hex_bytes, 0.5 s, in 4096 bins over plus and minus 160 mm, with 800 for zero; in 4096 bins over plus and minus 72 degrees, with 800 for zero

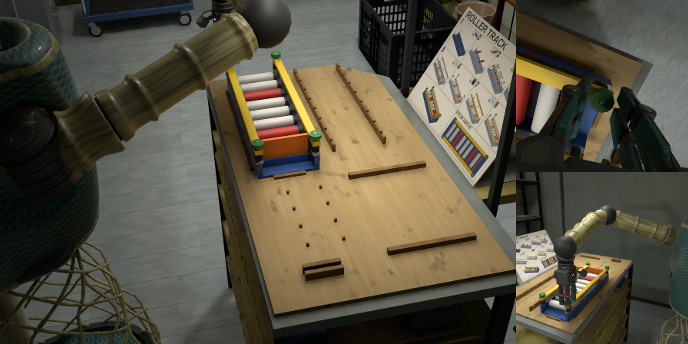R -130 867 1737, 0 100 0, -27 0 96, 35. Base. Camera 989, -3 60 80, 100 5 0

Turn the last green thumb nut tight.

7F67F88068067FA25EB07800800800
